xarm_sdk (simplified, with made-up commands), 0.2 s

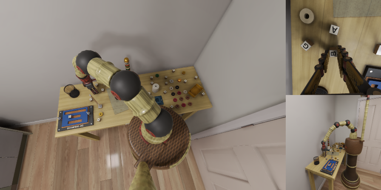R 700 0 42, -2 0 -100, -88 47 1, 21. Camera 21 143 1068, 26 -34 -90, -79 -62 1
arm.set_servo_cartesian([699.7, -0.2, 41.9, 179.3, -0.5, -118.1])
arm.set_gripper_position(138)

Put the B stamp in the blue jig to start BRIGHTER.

arm.set_servo_cartesian([700.6, 0.8, 54.3, 179.3, -0.5, -118.1])
arm.set_gripper_position(87)
